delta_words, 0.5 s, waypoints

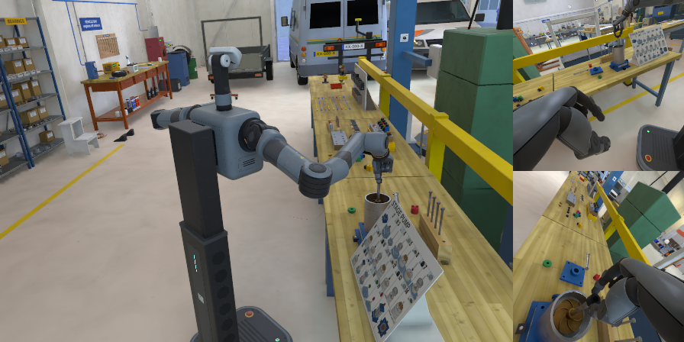R 451 638 1389, 3 100 3, 56 -4 82, 7, tips 17 30 124, 25 63 125, 6 45 64, -14 42 56. L -156 650 1930, -9 91 -41, -98 0 21, 15, tips 17 -24 124, 25 -69 125, 6 -44 75, -13 -40 67. Base. Camera 933, -3 38 92, 100 7 0

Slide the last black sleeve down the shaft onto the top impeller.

R down 21 tipaway 0 close 7t502509498i499492498m500500500r500499501 L right 0 open 1t500500500i500500500m500500500r500500500 B500500500
